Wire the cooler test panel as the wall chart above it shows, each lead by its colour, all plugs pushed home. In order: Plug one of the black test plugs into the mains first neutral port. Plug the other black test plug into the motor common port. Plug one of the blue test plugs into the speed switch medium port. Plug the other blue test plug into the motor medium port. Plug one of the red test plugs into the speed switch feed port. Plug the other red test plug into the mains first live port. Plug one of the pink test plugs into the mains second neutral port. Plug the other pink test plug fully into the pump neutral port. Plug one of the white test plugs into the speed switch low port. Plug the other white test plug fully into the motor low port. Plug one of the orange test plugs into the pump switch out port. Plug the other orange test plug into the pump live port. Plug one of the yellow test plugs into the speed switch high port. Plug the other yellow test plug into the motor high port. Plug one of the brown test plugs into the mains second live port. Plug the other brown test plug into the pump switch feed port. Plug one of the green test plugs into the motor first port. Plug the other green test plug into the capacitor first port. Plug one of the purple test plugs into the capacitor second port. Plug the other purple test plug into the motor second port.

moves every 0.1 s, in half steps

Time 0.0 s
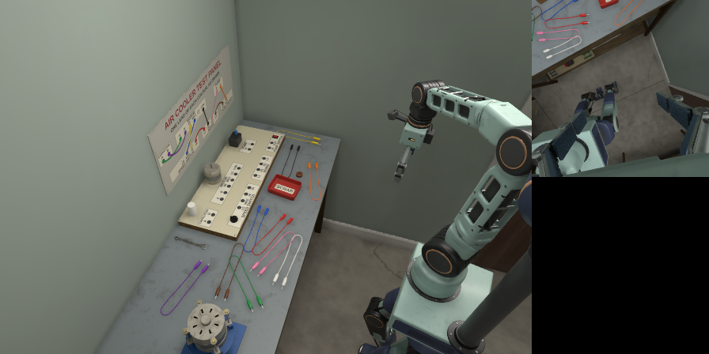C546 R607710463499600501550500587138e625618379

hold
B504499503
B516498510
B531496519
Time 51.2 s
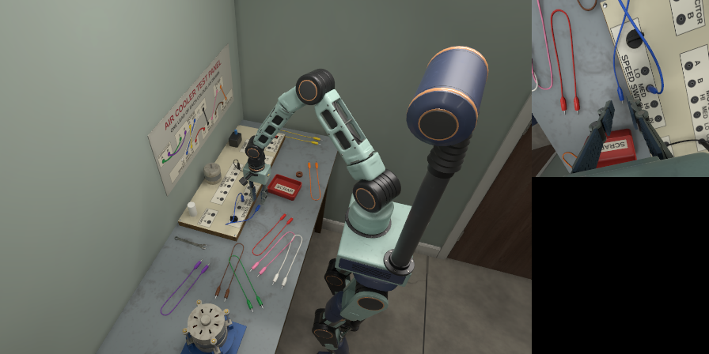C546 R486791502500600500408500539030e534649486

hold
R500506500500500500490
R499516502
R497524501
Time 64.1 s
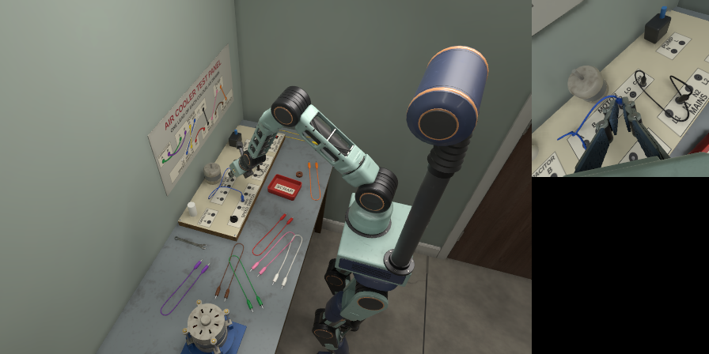C546 R458787534462579548579500562011e515655470

hold
R500504500498500503500
R500508500497500508500
R500510500497500508500
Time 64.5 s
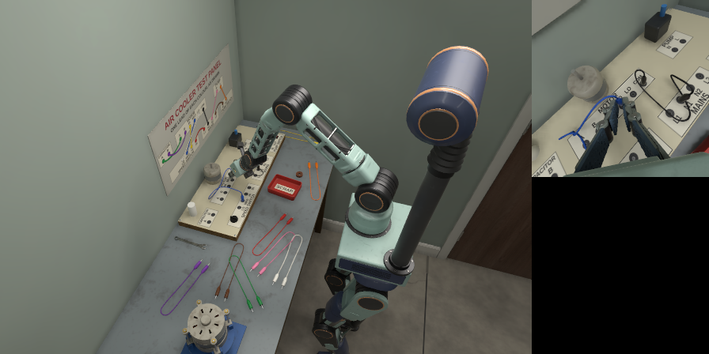C546 R458788534460579547579503562011e517655473

R498512499
R499512497
R500510500
R500506500
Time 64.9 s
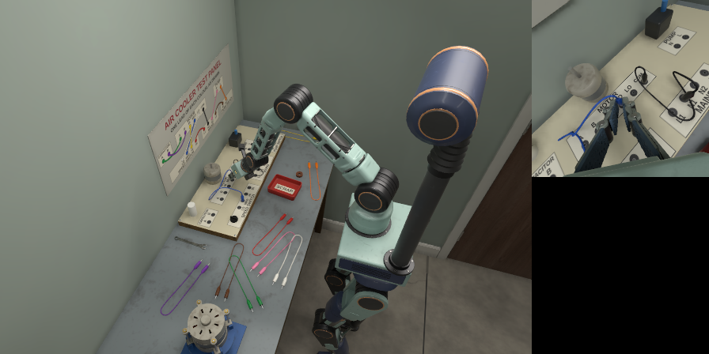C546 R458790534459578547579505562011e517657476

hold
R500504500
hold
R500506500
R500510500
R501518498
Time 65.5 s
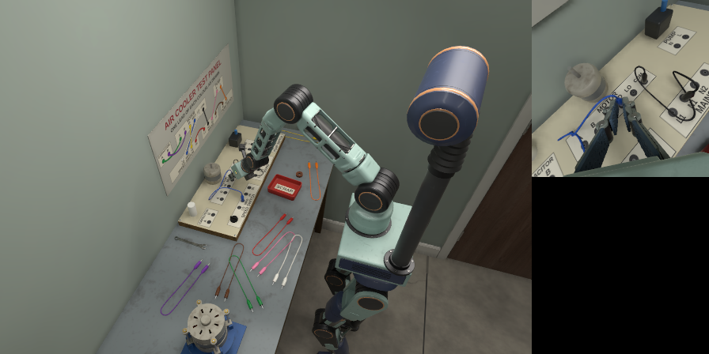C546 R458790534458578547579505562011e517657476

R502522497
R502524497
R503526495
R503530495
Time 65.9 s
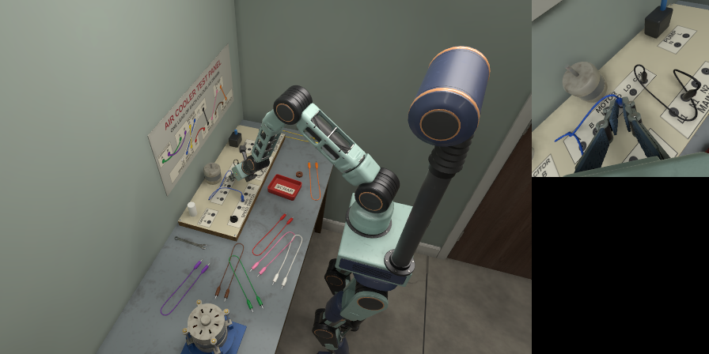C546 R458792534458577548579505562011e516659477

R504532493
R504532493
R503530495
R502528497
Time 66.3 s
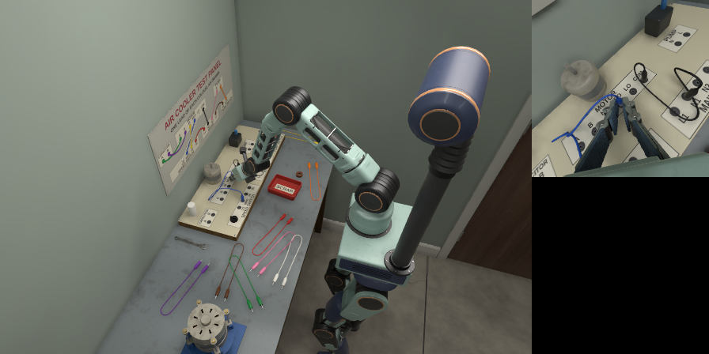C546 R458793534457576548579505562011e516660477

hold
R502522497
hold
R502520497
R502512497
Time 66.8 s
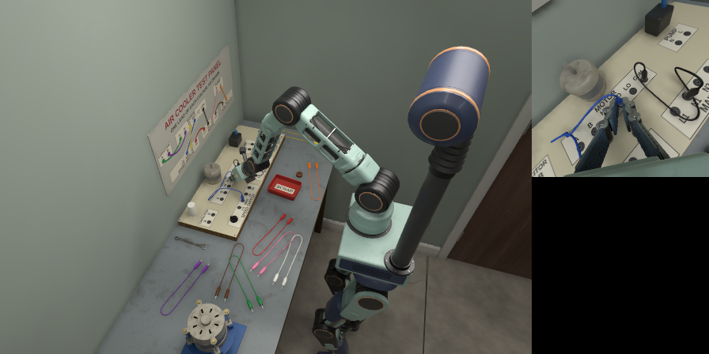C546 R458793534458577548579505562011e516660477

R501502498
R501498498
R500494500
hold
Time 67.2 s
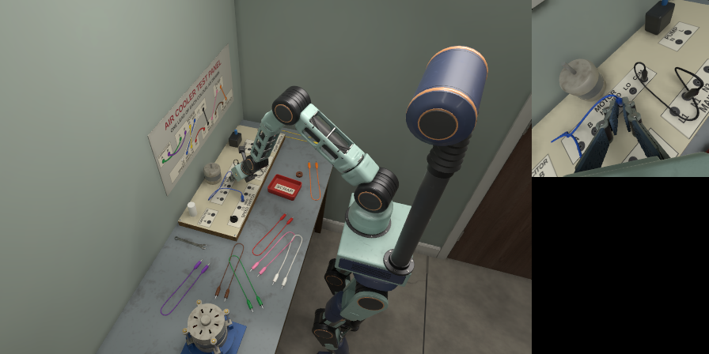C546 R458793534459579546579504562011e516659477

hold
R500494500500500500511
hold
hold
hold
